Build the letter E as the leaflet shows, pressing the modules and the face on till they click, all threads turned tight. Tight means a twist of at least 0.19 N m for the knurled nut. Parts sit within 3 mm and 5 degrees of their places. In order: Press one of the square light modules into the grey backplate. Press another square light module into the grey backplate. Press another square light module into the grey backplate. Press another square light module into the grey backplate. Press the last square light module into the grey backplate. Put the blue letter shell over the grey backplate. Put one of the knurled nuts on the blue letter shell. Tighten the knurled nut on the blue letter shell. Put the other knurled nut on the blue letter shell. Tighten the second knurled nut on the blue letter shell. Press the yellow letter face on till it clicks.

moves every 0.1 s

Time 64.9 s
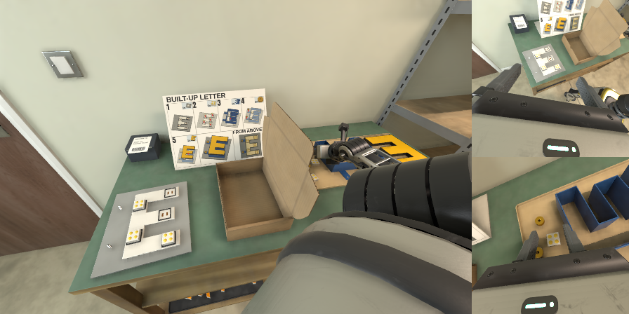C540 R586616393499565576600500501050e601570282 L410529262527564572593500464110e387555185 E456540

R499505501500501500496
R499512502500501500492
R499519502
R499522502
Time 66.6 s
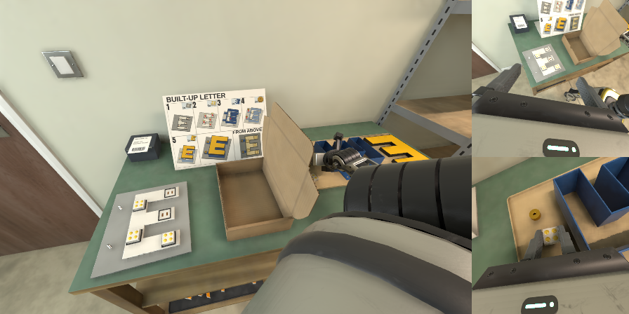C540 R586625394500565576600500499031e598575283 L410529262527564572593500464110e387555185 E456540

R500472500
R499460501
R499452501e510483499
R500449500500499500500e509483500
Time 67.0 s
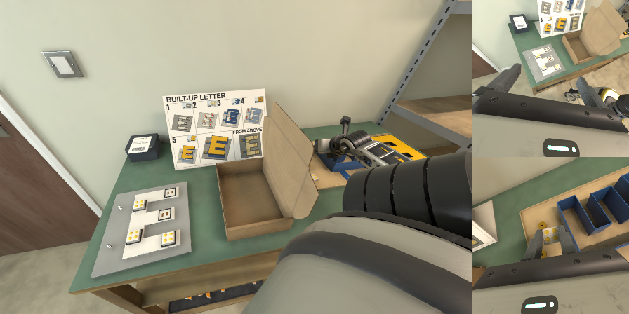C540 R586610394500565576600500499031e602569282 L410529262527564572593500464110e387555185 E456540

R500447500e508483501
R500447501e507484504
R499447501e506485506
R498447500e504486508
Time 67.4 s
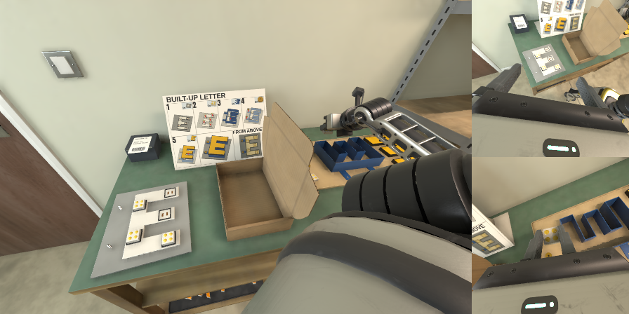C540 R585584394499565576600500501031e605561284 L410529262527564572593500464110e387555185 E456540

R496447499500499500500e503487509
R492448499500498500500e502487513
R488450497499497500500e501486515
R483451496499496500500e499486518
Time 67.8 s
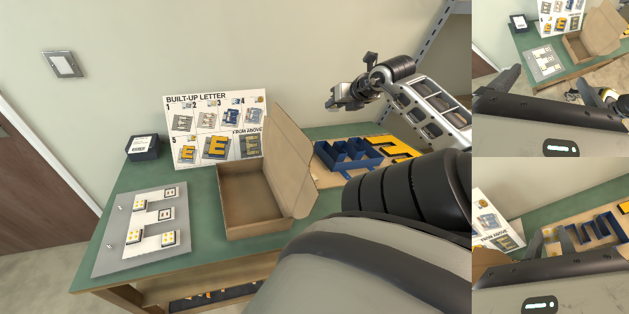C540 R581561393497566575600500504031e606556289 L410529262527564572593500464110e387555185 E456540

R474455494499494500500e497487520
R466462491498493500500e496487521
R458471489498492500500e496488519
R452479488498491499500e494488521
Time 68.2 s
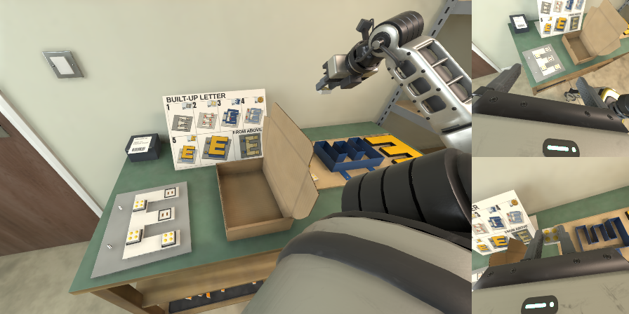C540 R565546389489568573599500515031e604550297 L410529262527564572593500464110e387555185 E456540

R449485487498490499500
R449490486498491500500
R448494485498492500500
R448497485498493500500
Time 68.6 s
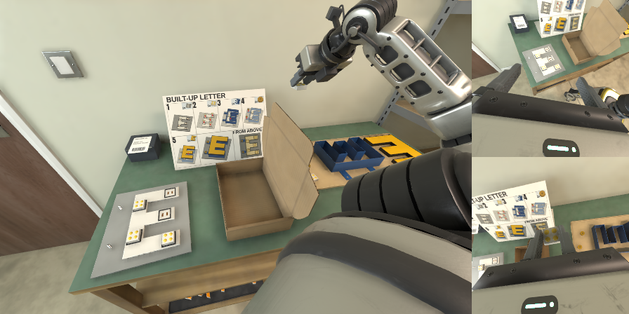C540 R545542383481570569596500527031e601544306 L410529262527564572593500464110e387555185 E456540

R448500485499494500500
R448503485499495500500
R448505485499496500500
R449507485500497500500
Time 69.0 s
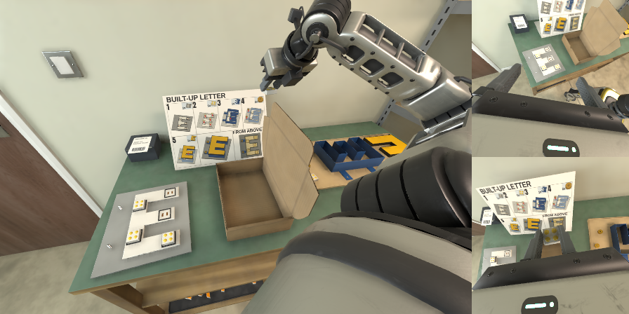C540 R523543377476571566594500534031e595536316 L410529262527564572593500464110e387555185 E456540

R450510485500498501500
R454511486500498501500
R471507491
hold
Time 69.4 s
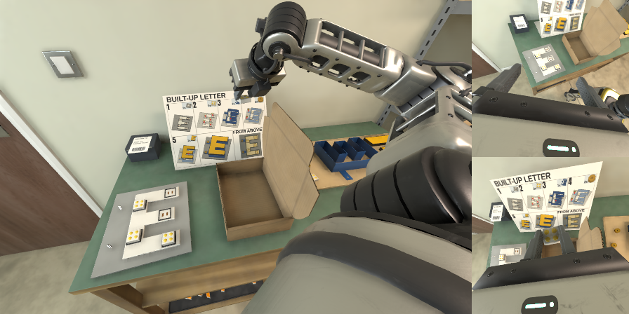C540 R504547371475571566593500536031e587530325 L410529262527564572593500464110e387555185 E456540

hold
hold
hold
hold
R479506494
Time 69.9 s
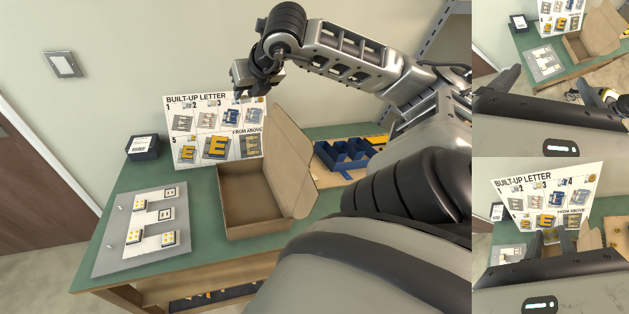C540 R504547371474570566593500536031e587530325 L410529262527564572593500464110e387555185 E456540

R459513488501501500500e469482522
R450516485501502500500
R451515485501502500500
R452517485501502500500
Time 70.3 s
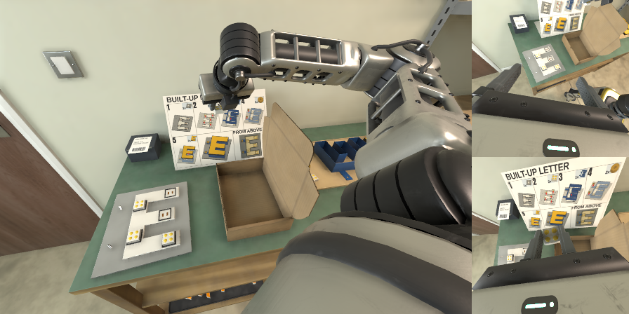C540 R488552366476570567594500534031e570523336 L410529262527564572593500464110e387555185 E456540

R452517485502503501500
R452517485502503501500
R453517486501503501500e443495509
R454518486501504501500e442496504
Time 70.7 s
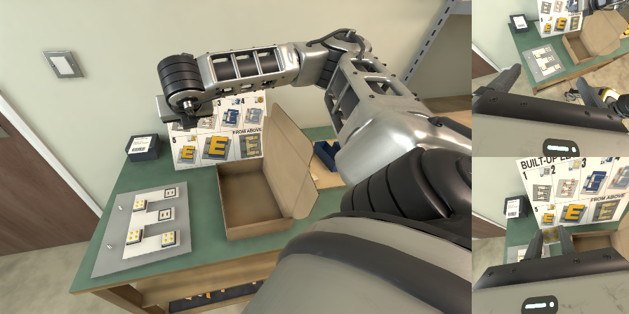C540 R464561359479568570596500529031e544520342 L410529262527564572593500464110e387555185 E456540

R455520486502505501500
R459527487502504501500
R464535489502503501500
R473542492
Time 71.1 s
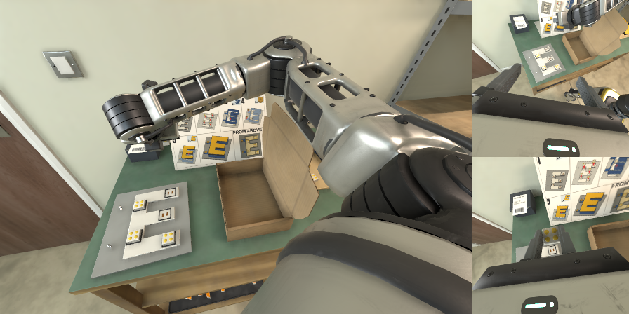C540 R446572353483566573597500523031e521523341 L410529262527564572593500464110e387555185 E456540

R480547494501500500500
R488551497e480525495
R494553498e488524496
R499553499e492527496
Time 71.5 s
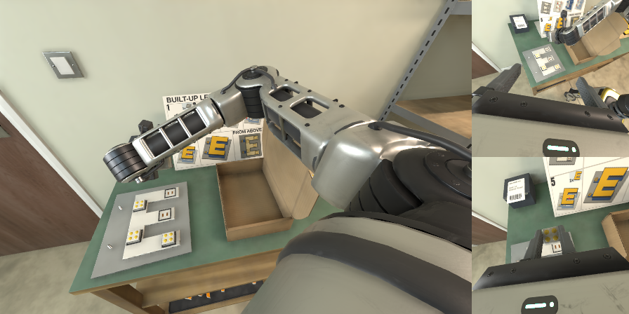C540 R439594352483565574597500522031e511534339 L410529262527564572593500464110e387555185 E456540

R500552500500498500500e495528496
R500549500e495525495
R501544499500498500500e494523494
R500532500
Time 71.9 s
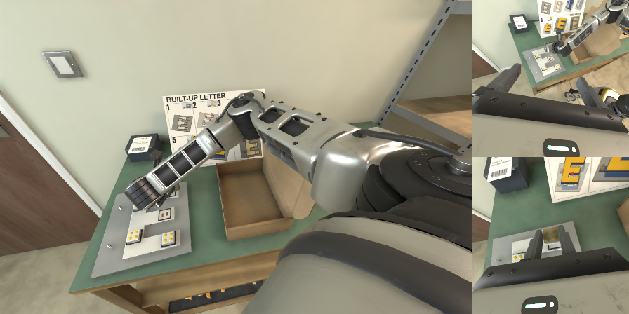C540 R439616351482565574597500524031e508546336 L410529262527564572593500464110e387555185 E456540

R500519500
R500508500
R501503500
hold
